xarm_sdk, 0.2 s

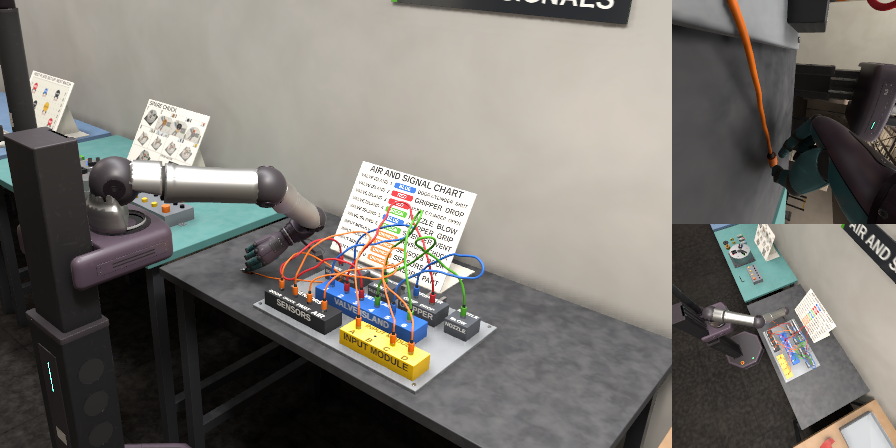R 469 19 824, -24 74 -63, -95 -30 0, 4, tips 16 33 123, 16 60 124, 6 44 73, -10 40 65, -21 39 59. Base. Camera -658 -1323 1726, 68 61 -40, 67 -74 2
arm.set_servo_cartesian([469.2, 19.1, 823.7, 179.7, 51.0, -72.8])
arm.set_gripper_position(36)
arm.move_thumb(15.5, 32.9, 123.4)
arm.move_index(16.1, 60.4, 124.0)
arm.move_middle(6.4, 43.6, 73.3)
arm.move_ring(-9.9, 40.1, 65.0)
arm.move_little(-21.4, 39.2, 59.0)
base.move(0.0, 0.0, 0.0)

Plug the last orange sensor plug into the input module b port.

arm.set_servo_cartesian([469.0, 19.3, 812.4, 179.9, 51.3, -72.6])
arm.set_gripper_position(56)
arm.move_thumb(14.6, 30.4, 124.2)
arm.move_index(15.1, 62.8, 124.9)
arm.move_middle(6.4, 43.6, 74.0)
arm.move_ring(-9.9, 40.1, 65.8)
arm.move_little(-21.4, 39.2, 59.8)
base.move(0.0, -0.1, 0.0)
